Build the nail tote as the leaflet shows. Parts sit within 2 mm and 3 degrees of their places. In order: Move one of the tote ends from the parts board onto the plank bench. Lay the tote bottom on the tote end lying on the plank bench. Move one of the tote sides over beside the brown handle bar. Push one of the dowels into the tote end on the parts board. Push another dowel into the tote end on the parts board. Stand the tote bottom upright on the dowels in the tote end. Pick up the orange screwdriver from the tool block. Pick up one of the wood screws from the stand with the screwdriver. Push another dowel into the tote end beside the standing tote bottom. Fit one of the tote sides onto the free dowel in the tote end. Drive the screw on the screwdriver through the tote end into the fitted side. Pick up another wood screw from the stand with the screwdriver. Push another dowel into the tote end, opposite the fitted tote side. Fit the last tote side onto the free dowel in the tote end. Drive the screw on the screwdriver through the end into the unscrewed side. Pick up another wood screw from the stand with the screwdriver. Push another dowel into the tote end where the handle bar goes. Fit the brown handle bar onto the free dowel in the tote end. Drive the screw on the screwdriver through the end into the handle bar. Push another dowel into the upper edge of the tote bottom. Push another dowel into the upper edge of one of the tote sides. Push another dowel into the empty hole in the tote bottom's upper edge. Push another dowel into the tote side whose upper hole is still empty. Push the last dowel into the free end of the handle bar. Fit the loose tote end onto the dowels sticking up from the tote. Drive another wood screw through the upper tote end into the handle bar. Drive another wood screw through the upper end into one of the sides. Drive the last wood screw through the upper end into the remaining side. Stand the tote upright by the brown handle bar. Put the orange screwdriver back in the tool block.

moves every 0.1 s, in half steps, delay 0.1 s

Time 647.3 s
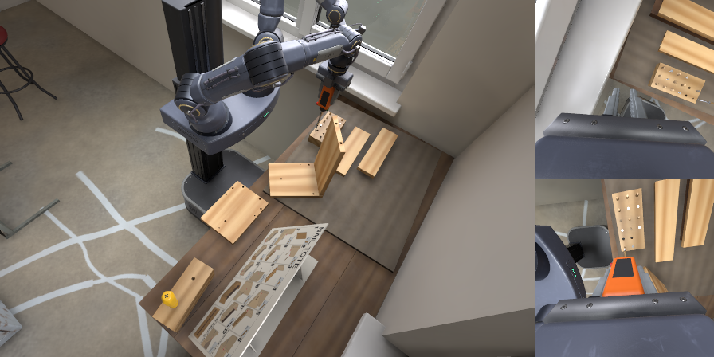C557 R572679457500600501580500441042e512611408 L597689519533594490471500404018e518588546

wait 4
R497498501
hold
hold
hold
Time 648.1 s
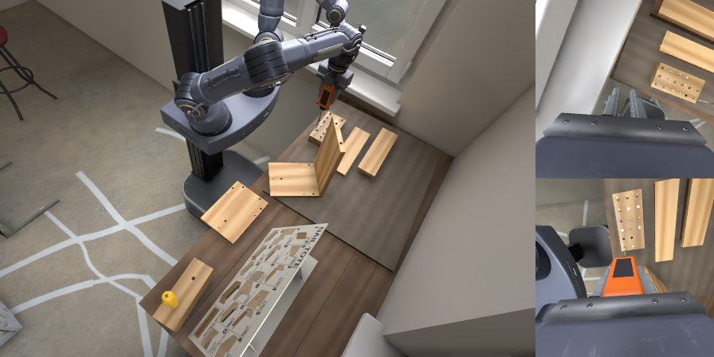C557 R572678458500600500580500441042e512610409 L597689519533594490471500404018e518588546

R478494490500508500500e488496487 L495506485500496500500
R457492478500516500500 L493514467500492500500
R429486461500526500500 L487524442500488500500
R408482449500536500500 L485532426500484500500
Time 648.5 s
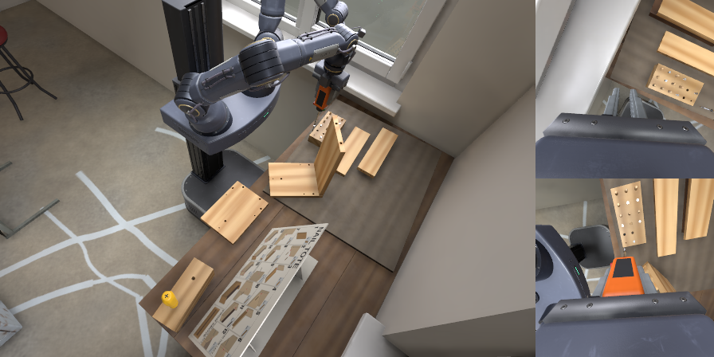C557 R567678455500600500576500435042e508609406 L596691514533594491474500403018e520587545

R393480443500540500500 L482538416500482500500
R387480441499542502500 L483538413498480499500
R389478442499544502500 L481538412498480499500
R390478440499544502500 L483540413498480499500
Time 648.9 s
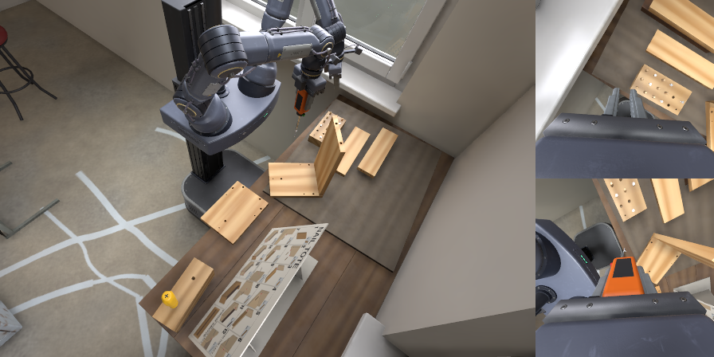C557 R546674443500600500554500416042e487599400 L593699497534594496486500401018e534588543

R388480439500544500500 L483540413498480499500
R389480442500542500500 L484538415498480499500
R387478441499542502500 L483538413500480500500
R389478442499542502500 L484540417500480500500
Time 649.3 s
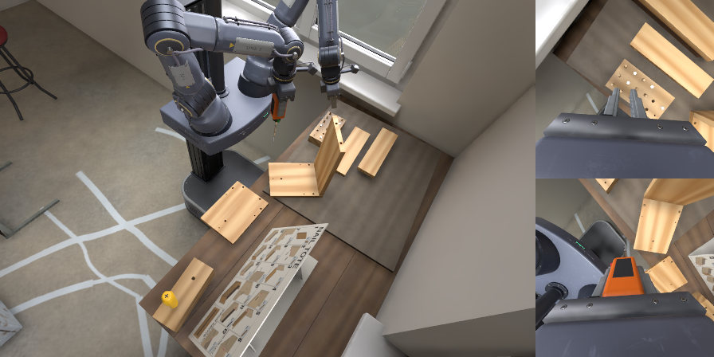C557 R524671431501600500526500403042e456591405 L590708479534594500500500400018e556594533

R392480441499542502500 L488544436498484499500e569540423
R389480442500544500500 L491548454498488499500e557540434
R389478442500544500500 L494544476
R393478443499542502500 L496532494
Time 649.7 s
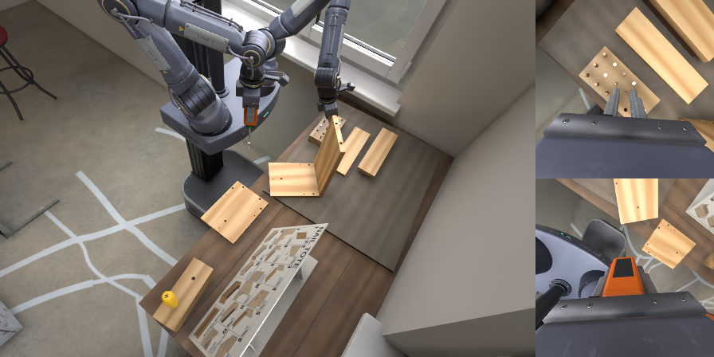C557 R502667419501600500495500400042e429589429 L588717466534594504510500401018e571602517

R390478440499542502500e453528610 L498518499
R390478440499542502500e469526600
R391480443497542501500
R390478440497542501500
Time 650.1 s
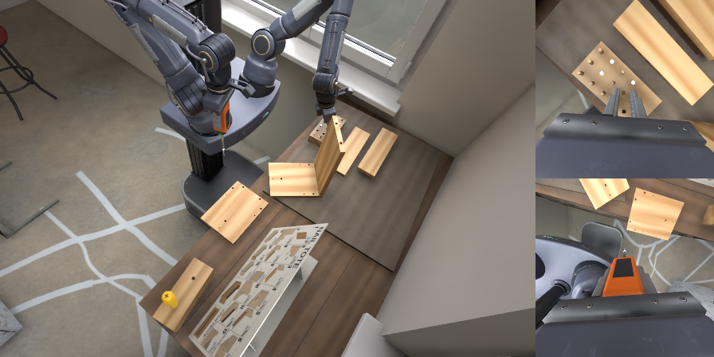C557 R480664406500600500466500406042e418594451 L588721466534594503510500401018e574605513

R388478439499542502500
R390478440499542502500
R390480440499542502500
R390480440499542502500
